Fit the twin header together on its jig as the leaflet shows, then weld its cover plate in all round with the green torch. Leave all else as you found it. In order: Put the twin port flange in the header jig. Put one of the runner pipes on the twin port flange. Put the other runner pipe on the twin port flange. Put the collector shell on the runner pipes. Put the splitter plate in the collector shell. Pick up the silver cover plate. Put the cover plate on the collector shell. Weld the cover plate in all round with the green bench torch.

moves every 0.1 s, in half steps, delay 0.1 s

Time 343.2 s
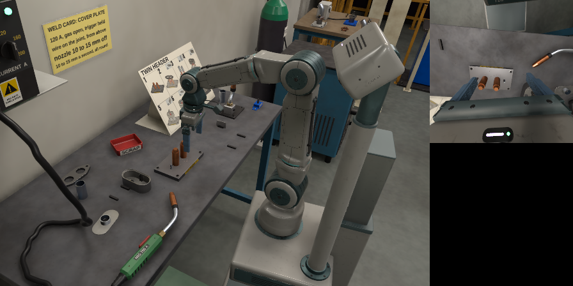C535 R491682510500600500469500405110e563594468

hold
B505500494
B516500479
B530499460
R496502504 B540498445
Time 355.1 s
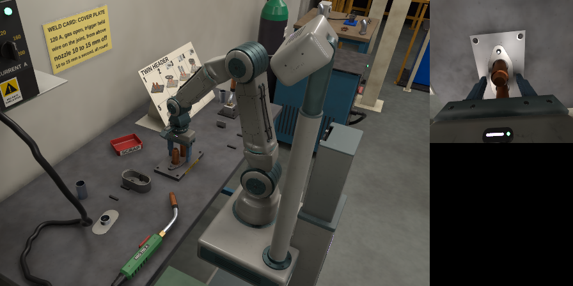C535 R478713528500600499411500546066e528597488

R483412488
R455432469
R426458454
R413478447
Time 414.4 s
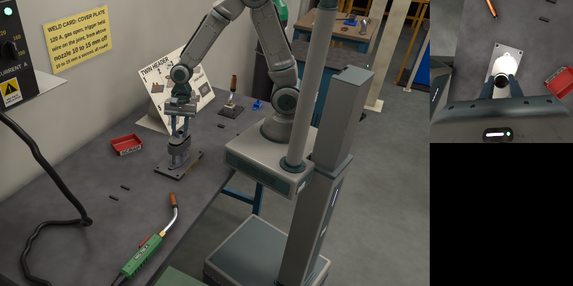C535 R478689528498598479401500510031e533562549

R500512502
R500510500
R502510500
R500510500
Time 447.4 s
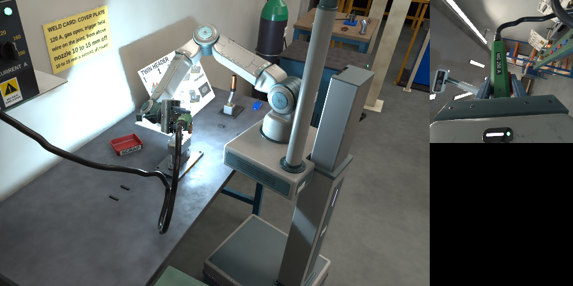C535 R487649492558467425499591459041e499619593

R497494506e501510508
R497494506e501508508
R497494506e499510506
R497494506492500497500e501510508
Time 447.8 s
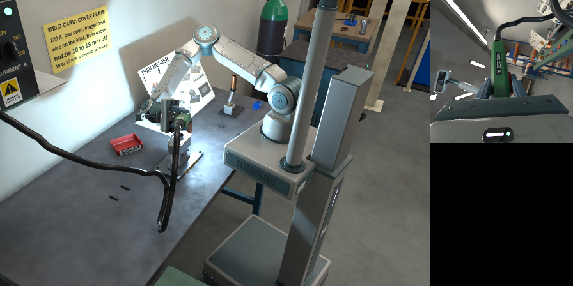C535 R486649493558467425499591459041e499620593

R497494506e499512506
R497494506e499510506
R498494504e499512506
R498494504490500497500e499512506
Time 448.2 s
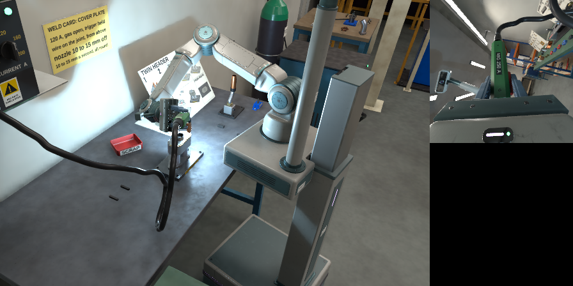C535 R485649494557467425500591459041e499620594

R498494504e499510506
R501494508e503506508
R507494513e509504515
R507494511e507504513
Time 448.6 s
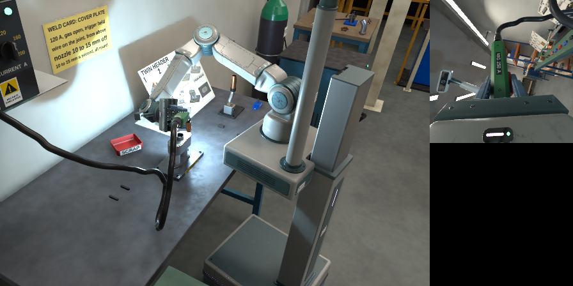C535 R485649495557466425500591459041e499620594

Re503506508
R502496500e499510506
Re501510508
Re501508508
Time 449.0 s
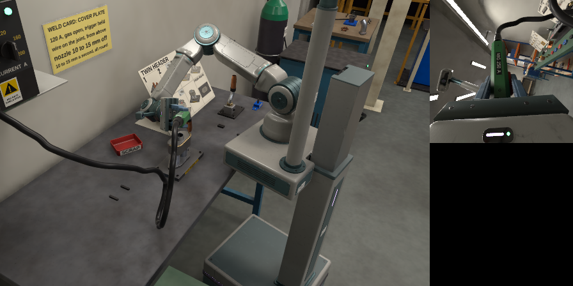C535 R485649496557466425500591459041e500620595

R502494502e501508506
Re501508506
Re501508506
Re501508506
Re501508506
Re501508506
Re501508506
Re501508506
R500494500e501510508
R494494495e498512504
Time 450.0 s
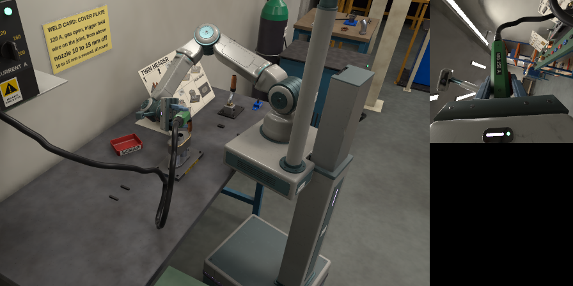C535 R485649496557466425500591459041e500620595

R491494493492500497500e494510497
R490494495e494510497
R494494499492498497500e496512502
R496492504e499512506
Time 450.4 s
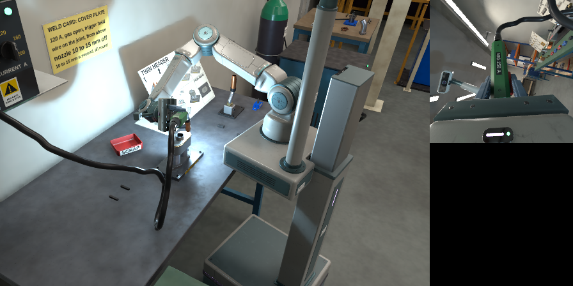C535 R483649495556466425501591459041e499620594

R495492506e499510506
R495494506490500497500e501510508
R498494504e499510506
R496494504e500510504
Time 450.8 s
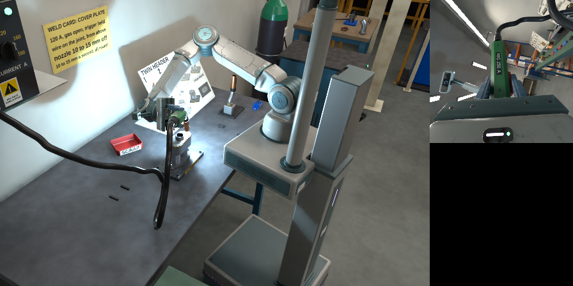C535 R482649495556465425502591458041e499621594

R496492504492498497500e500510504
R496494504e499512506
R496494504490500497500e499512506
R494494503e499512506
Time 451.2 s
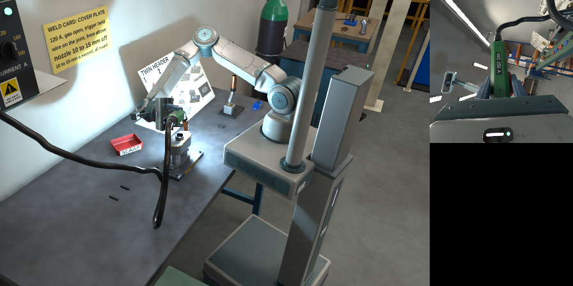C535 R481649496556464425503591459041e498621593

R494494501e498514504
R494492501492500497500e500508504
R496494502e500510504
R496494504e499514506
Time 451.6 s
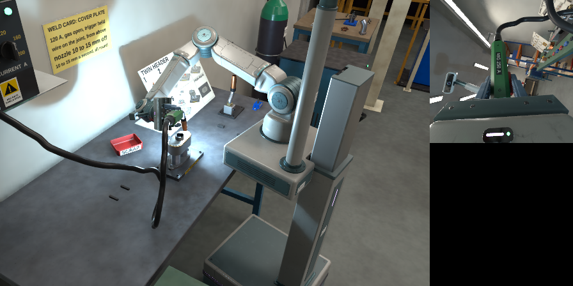C535 R479649496555463425504591458041e498622593

R496494504490498497500e498514504
R494492503e498514504
R494494501490500497500e498512502
R494494501e498510502
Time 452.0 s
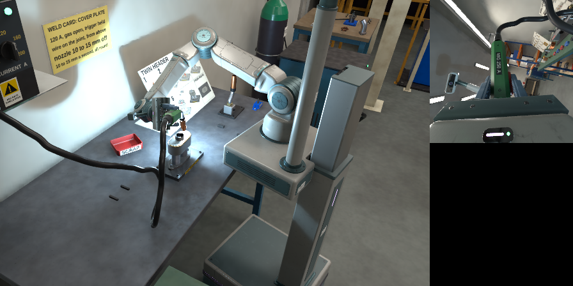C535 R478649497555463426505591458041e498623593

R494494499e498510502
R496492500e498514504
R496494502490498497500e498512502
R494494501e498512502
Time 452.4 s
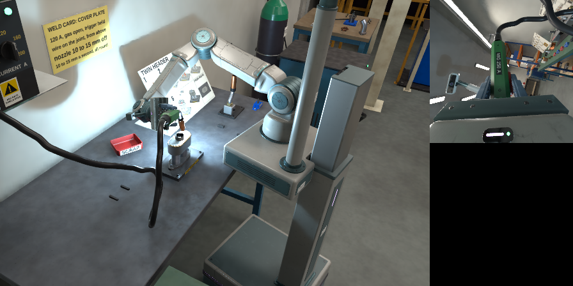C535 R476649497555462426505590458041e497623592

R494494499490500497500e498512502
R496492500490500497500e500512504
R496492502e500512504
R494492499e498512502
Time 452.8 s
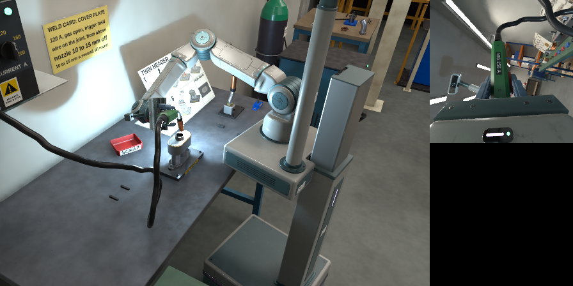C535 R475649497554461426507590457041e496624592

R494494499490500497500e498512502
R496494500e498512502
R496494500e500512504
R496492500490500497500e498512502
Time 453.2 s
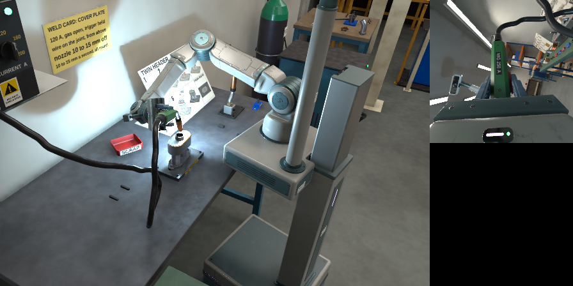C535 R474649496554460426508590457041e496625591

R494492499e500512504
R496492500e498512502
R496494498e498512502
R496494498490500497500e498514502
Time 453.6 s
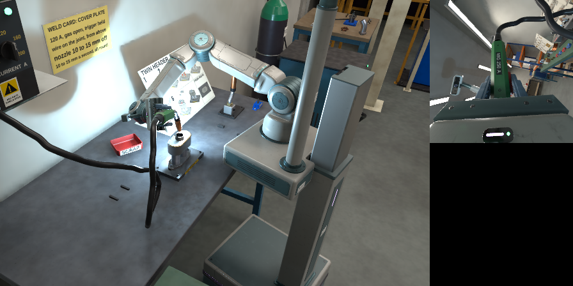C535 R472648496554459426508590457041e495625590

R494494499e498514502
R491492505e500514504
R491492509e500512504
R493494507e500512504
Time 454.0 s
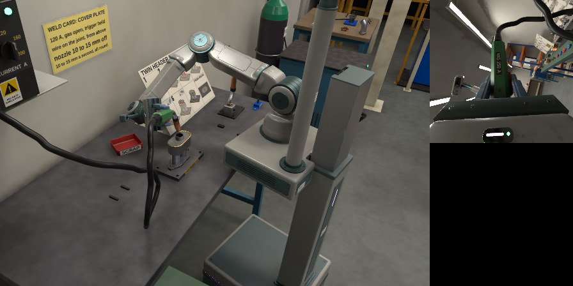C535 R470648496553459426509590457041e495626590

Re500510504
Re502510504
Re501508506
Re501508506
Re501508506
Re501508506
Re501508506
Re501508506
Re501508506
Re501508506
Re501508506
R506492497490498497500e500510502
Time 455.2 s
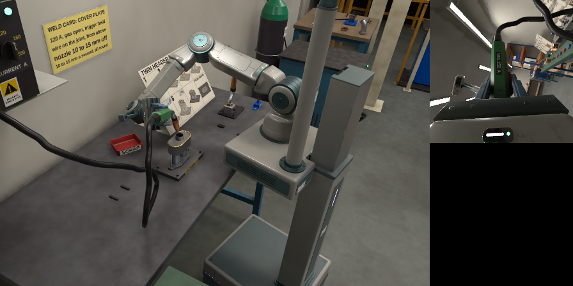C535 R470649497553459426509590457041e494626590

R509492491e500510502
R507492489e500510502
R501494494490500497500e498514502
R496494498e498510500
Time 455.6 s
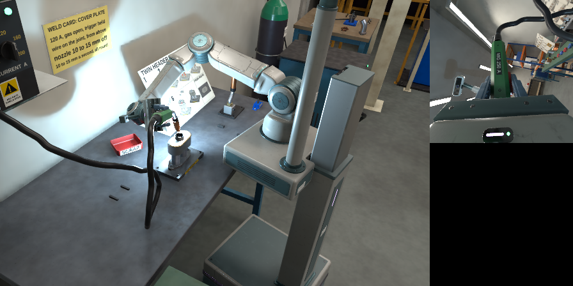C535 R471648495554458427510590457041e494626589

R496494498490498497500e496512498
R496492498490498497500e498512500
R496494498490498495500e498512500
R496494498e498512500
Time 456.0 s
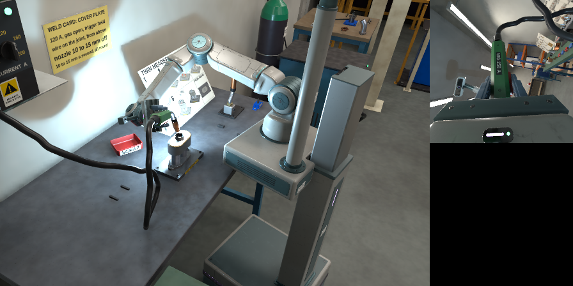C535 R469648494553457427512589457041e493627588

R498494496e498516502
R498492496490500497500e498514502
R498492496490498495500e498512500
R496494496e498514500
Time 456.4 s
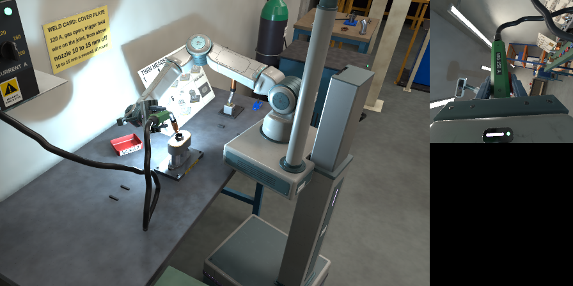C535 R469648493553456427514589457041e493628587

R496494496488498497500e498516500
R496494498488500497500e498514500
R496494498490500495500e498512500
R496494496e498512500
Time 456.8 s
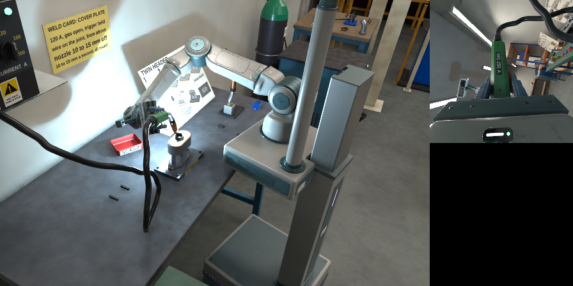C535 R468648492553455428516588456041e492629586

R498492496490498497500e498514500
R498492496e496516498
R498492496490498497500e498514500
R498494496e498510498
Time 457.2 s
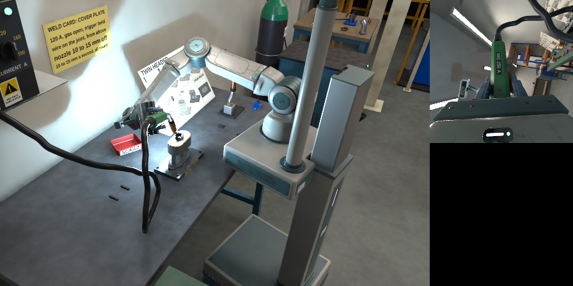C535 R467648491553454429517588456041e491630585

R498494496490500497500e498510498
R498494496e500510500
R498492498e500512502
R498492498e498512500
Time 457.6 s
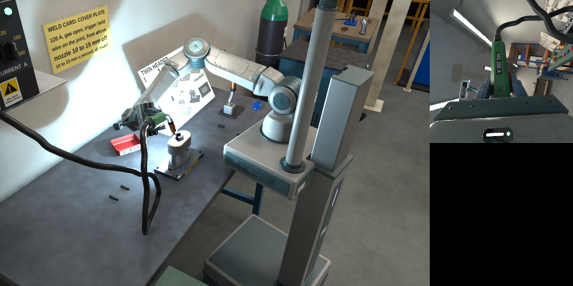C535 R466649490553454429518588457041e490630584

R498492496e500512502
R498494496e500512502
R498494496e498510498
R498494496e500510500
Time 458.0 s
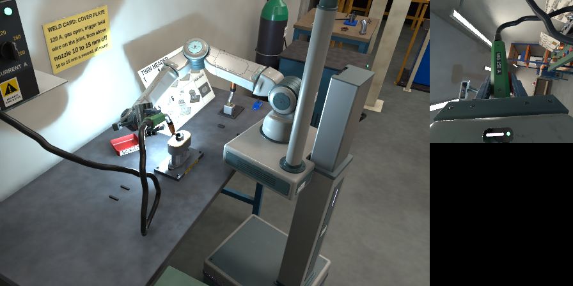C535 R465648489553454429518588457041e490631583

R500492496e500512502
R500492496e500512502
R500492496e498510498
R498494496e498512498
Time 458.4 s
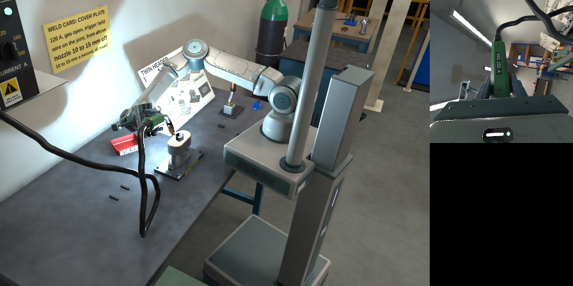C535 R465648488553454429518588457041e489631583

R498492496e500510500
R498492498e500512502
R498492496e500510500
Re498510498
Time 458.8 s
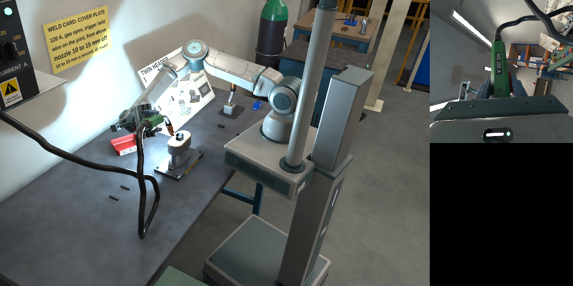C535 R464648487553454429518588457041e489631582

R500494496e500510500
R500492496e500512502
R500494496e500514502
R498494496e500510500
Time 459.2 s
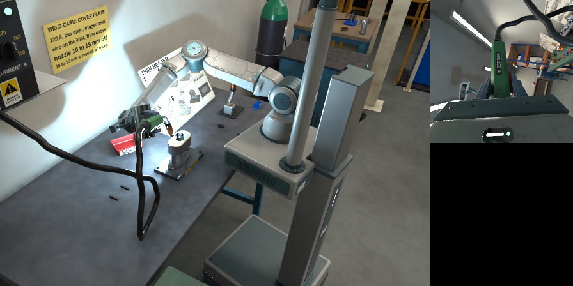C535 R464648486553454428518588457041e489631581

Re500510500
R500492496e502508502
R502492496490500501500e502508502
R502492496e502508502
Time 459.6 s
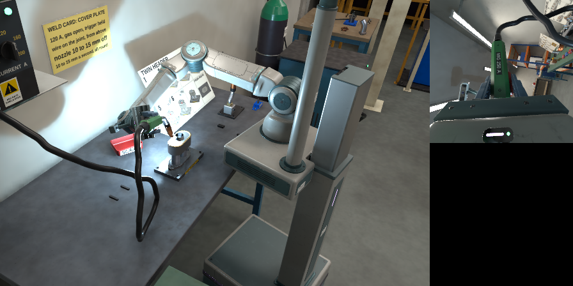C535 R464649485553454428518588457041e488632580

R502492496490500501500e500508500
R496492500e500510500
R489492505e500512500
Re500512504
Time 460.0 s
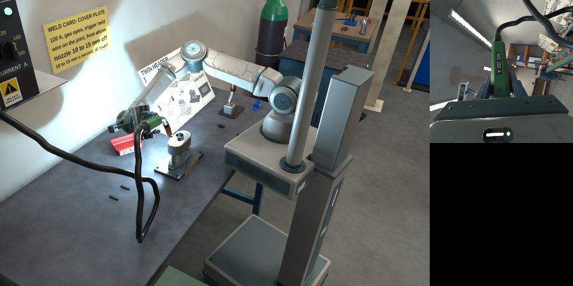C535 R463648485553455428517589457041e488631579

R498494504e502510504
Re501510506
Re501510506
Re501510506
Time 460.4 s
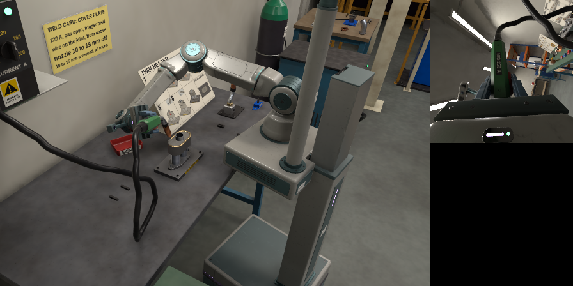C535 R462649485553455428517589457041e488631579

Re501510506
Re501510506
Re501510506
Re501510506
Re501510506
Re501510506
Re501510506
Re501510506
R504492498488500501500e503512506
R511492493e504506504
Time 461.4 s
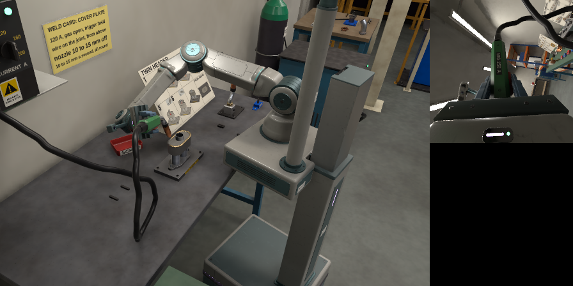C535 R462649485553455428517589457041e488632579

R515492491490500501500e504504504
R511492493490500501500e504504504
R504492496490500503500e502506502
R500492496e502508502
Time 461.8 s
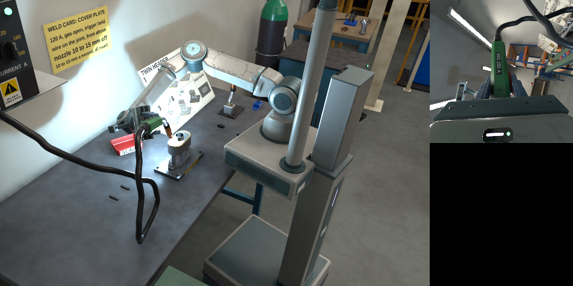C535 R464648484554456428515589457041e488631579

R502492496490502501500e500510502
R502492496e502510504
R502492498490500501500e502510504
R502494496490500501500e502508502
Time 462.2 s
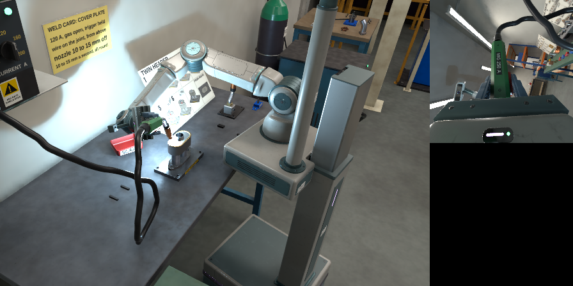C535 R464648483554457428513589456041e488631579

R502494496490500501500e502508502
R502494496490500501500e502508502
R502492496490500503500e500508500
R503492494e502508502
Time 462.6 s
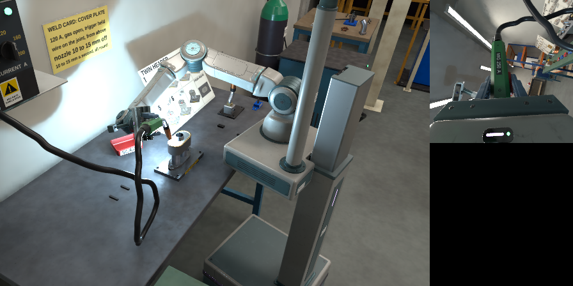C535 R464648482555458428512589457041e488630578

R503492494490500501500e502508502
R504492496490500501500e502506502
R504494496e500508500
R505494494490498501500e500510500
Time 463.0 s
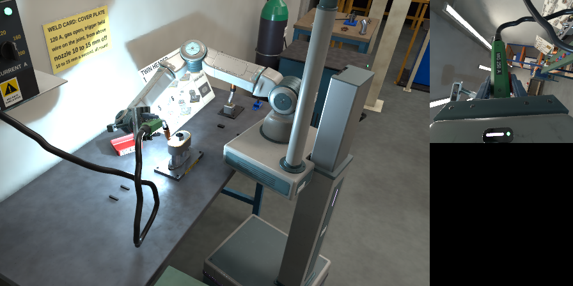C535 R465648481555459428510590457041e487630577

R503494494e500510500
R502492496490500501500e502506502
R504492496490500501500e500508500
R504492496490500503500e500508500
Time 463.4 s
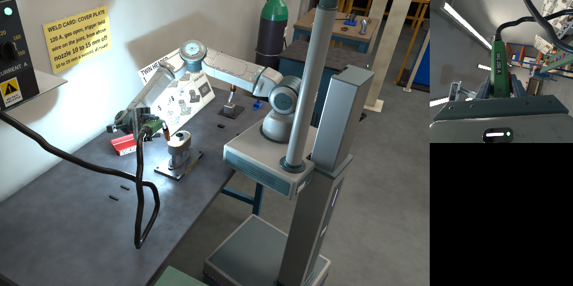C535 R465649480556460428509590457041e487630576

R505494494e500508500
R505494494490500501500e502506502
R507494495492500501500e500510502
Re500508504
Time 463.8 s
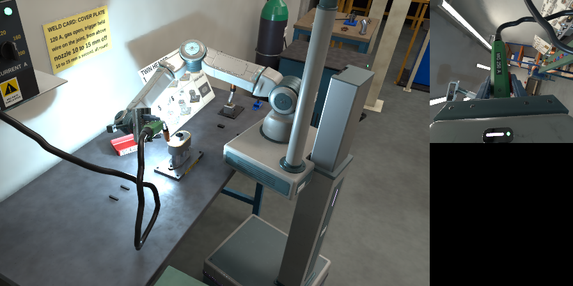C535 R466649478557461428507590457041e487629576

R504492496490500501500e502506502
R505492494e500508500
R507494493490498501500e500510500
R507494495490498503500e502508502
